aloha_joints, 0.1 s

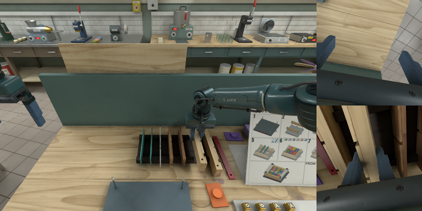R joints 92 19 -122 61 -72 65 -143, 575 -165 83, -1 0 -100, 0 100 0, 24. L joints 134 68 -124 103 -74 93 -149, 422 371 315, 1 0 -100, 0 100 0, 110. Torso joints 502. Base. Head 0 36. Camera 117 0 586, 81 0 -59, 0 -100 0
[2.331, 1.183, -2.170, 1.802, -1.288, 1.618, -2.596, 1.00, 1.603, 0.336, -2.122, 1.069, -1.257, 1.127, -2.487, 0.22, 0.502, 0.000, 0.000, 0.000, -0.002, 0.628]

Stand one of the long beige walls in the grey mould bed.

[2.331, 1.184, -2.170, 1.804, -1.289, 1.619, -2.596, 1.00, 1.688, 0.368, -2.103, 1.151, -1.247, 1.185, -2.424, 0.00, 0.502, 0.000, 0.000, 0.000, -0.001, 0.627]
